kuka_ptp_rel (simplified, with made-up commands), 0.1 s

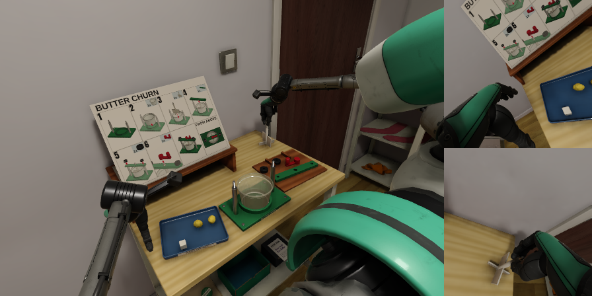R joints 107 36 -110 59 -105 54 -128, 721 -310 112, 0 1 -100, 93 -36 0, 4, tips 16 37 124, 24 55 125, 6 56 126, -10 40 62, -21 39 56. L joints 41 87 -33 119 67 -60 36, 491 357 125, 0 0 -100, -100 -1 0, 96, tips 15 12 123, 21 -106 124, 4 -106 125, -13 -107 122, -28 -104 102. Torso joints 228. Base. Camera 16 407 601, 71 -47 -52, -59 -80 -8

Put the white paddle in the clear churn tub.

R: PTP_REL {A1 1.68, A2 0.07, A3 -0.56, A4 2.53, A5 -1.36, A6 2.77, A7 3.88}
R: GRIP(0.0)
R: SET_ring({ring_x 0.1, ring_y 0.7, ring_z -1.6})
R: SET_little({little_x 0.0, little_y 0.9, little_z -2.0})
L: PTP_REL {A1 -0.02, A2 0.07, A3 -0.01, A4 -0.01, A5 0.05, A6 0.08, A7 -0.02}
